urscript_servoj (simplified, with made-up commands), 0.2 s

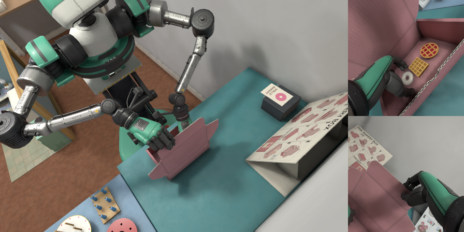R joints 97 48 -91 116 26 -51 73, 593 -50 1006, 47 17 -86, 81 29 51, 0, tips 16 38 123, 24 55 125, 5 49 123, -9 40 58, -21 40 53. L joints 90 37 -112 103 37 -47 73, 516 53 757, 0 -1 -100, -94 35 -1, 63, tips 14 -5 124, 23 -83 125, 6 -83 124, -10 -40 63, -21 -40 57. Torso joints 223. Camera 921 -145 1633, -53 23 -82, 60 78 -17
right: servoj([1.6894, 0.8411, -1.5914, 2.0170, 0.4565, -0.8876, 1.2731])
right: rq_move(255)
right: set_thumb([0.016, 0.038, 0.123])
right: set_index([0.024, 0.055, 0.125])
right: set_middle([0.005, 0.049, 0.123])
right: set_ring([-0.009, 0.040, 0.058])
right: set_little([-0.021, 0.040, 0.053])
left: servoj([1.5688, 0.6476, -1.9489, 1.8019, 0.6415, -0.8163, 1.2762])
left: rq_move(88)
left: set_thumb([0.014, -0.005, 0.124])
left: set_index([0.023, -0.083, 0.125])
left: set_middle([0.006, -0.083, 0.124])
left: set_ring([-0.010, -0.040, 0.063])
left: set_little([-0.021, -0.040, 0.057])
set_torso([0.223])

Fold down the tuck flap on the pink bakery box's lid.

right: servoj([1.5989, 0.8837, -1.5890, 2.0889, 0.1610, -0.8782, 1.4319])
right: set_thumb([0.017, 0.062, 0.112])
right: set_index([0.021, 0.042, 0.120])
right: set_middle([0.005, 0.043, 0.118])
right: set_ring([-0.010, 0.041, 0.057])
right: set_little([-0.021, 0.041, 0.052])
left: servoj([1.5450, 0.6469, -1.9524, 1.7925, 0.5936, -0.8067, 1.3017])
left: rq_move(128)
left: set_thumb([0.015, -0.016, 0.124])
left: set_index([0.023, -0.081, 0.125])
left: set_middle([0.006, -0.081, 0.124])
left: set_ring([-0.010, -0.041, 0.062])
left: set_little([-0.021, -0.040, 0.056])
